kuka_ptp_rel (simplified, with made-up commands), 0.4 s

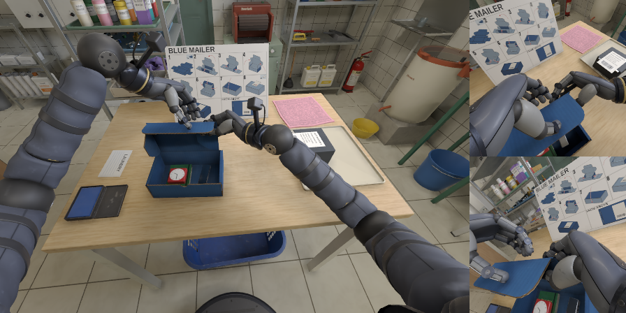R joints 38 24 -41 109 40 -44 84, 570 46 174, 6 94 -34, 100 -7 1, 3, tips 13 34 124, 22 50 124, 2 53 124, -13 55 120, -28 55 110. L joints 64 30 -38 98 72 -90 48, 554 75 223, -28 -44 -85, -95 27 17, 43, tips 16 -17 124, 21 -74 125, 4 -75 125, -13 -75 121, -28 -77 109. Torso joints 674. Base. Camera 128 -6 534, 67 -5 -74, -8 -100 0

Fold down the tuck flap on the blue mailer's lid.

R: GRIP(0.0)
R: SET_index({index_x 0.0, index_y -1.1, index_z -0.7})
R: SET_middle({middle_x 0.2, middle_y -2.2, middle_z -0.8})
L: PTP_REL {A1 -0.03, A2 0.08, A3 0.05, A4 0.12, A5 0.05, A6 -0.03, A7 0.03}
L: GRIP(48.3)
L: SET_thumb({thumb_x -1.3, thumb_y -0.1, thumb_z 0.1})
